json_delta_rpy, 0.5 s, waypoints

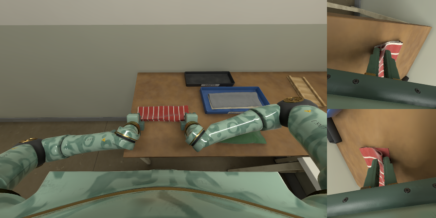R 406 -122 23, 72 0 -69, -69 -2 -72, 11. L 403 133 22, 71 1 -70, 70 -1 71, 10. Base. Head 0 58. Camera 140 0 545, 53 0 -85, 0 -100 0

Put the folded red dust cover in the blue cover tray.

{"right": {"position": {"x": -16.9, "y": -0.1, "z": 8.4}, "rotation": {"roll": 0.0, "pitch": -0.2, "yaw": 0.0}, "grip": 0.12}, "left": {"position": {"x": -16.4, "y": 0.0, "z": 8.7}, "rotation": {"roll": 0.0, "pitch": 0.0, "yaw": 0.4}, "grip": 0.12}, "head": {"pan": 0.1, "tilt": 0.0}}
